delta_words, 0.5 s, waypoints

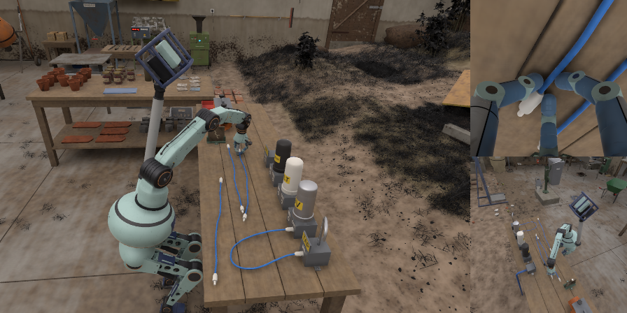R 65 998 1794, -6 100 5, -99 -5 -16, 17, tips 0 -16 147, 14 8 147, -15 9 147. Base. Camera 1015, 2 50 87, 100 -4 0

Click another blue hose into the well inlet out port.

R down 3 tipaway 0 close 17t500505499i492495499m508496500 B500500500
